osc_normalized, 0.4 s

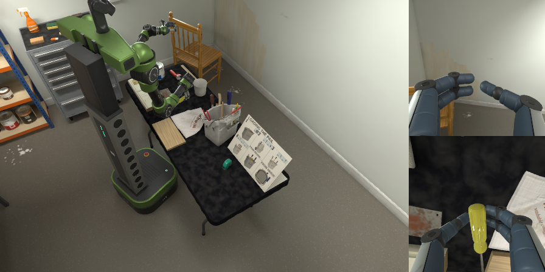R 515 -46 79, 0 0 -100, -7 -100 0, 24, tips 0 -20 144, 12 21 146, -12 21 146. L 844 327 427, 97 -23 4, -23 -97 -2, 9, tips 0 14 129, 12 -12 130, -12 -13 131. Base. Camera -612 -1259 1565, 48 42 -77, 66 -75 -1

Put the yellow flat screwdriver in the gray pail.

[0.004, 0.000, 0.005, 0.000, 0.000, 0.000, 0.85, 0.000, 0.000, 0.000, 0.000, 0.000, 0.000, 0.000, 0.000, 0.000, 0.000, 0.000, 0.000, 0.000, 0.000, 0.000, 0.86, 0.000, 0.000, 0.000, 0.000, 0.000, 0.000, 0.000, 0.000, 0.000, 0.000, 0.000, 0.000]
